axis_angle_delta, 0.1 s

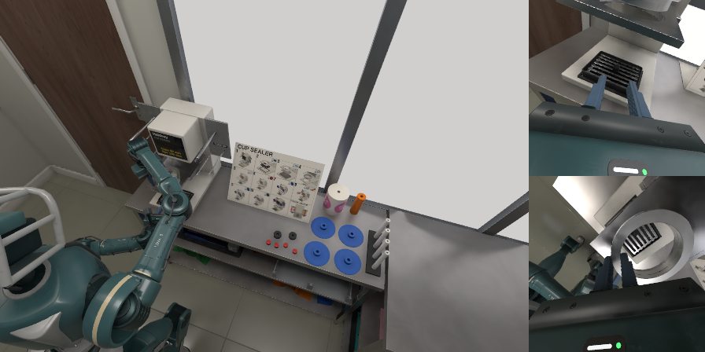R 528 35 188, 0 0 -100, 87 -49 0, 14. L 484 -16 72, 91 24 -33, 25 -97 0, 36. Base. Camera -14 -605 1077, 62 17 -76, 30 -95 3

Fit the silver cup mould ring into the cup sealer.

right position: 0.0 -0.1 -0.4; rotation: -0.21 -0.96 -0.18 0.2; gripper: 0.0
left position: 0.0 0.0 0.0
base: 0.0 0.0 0.0
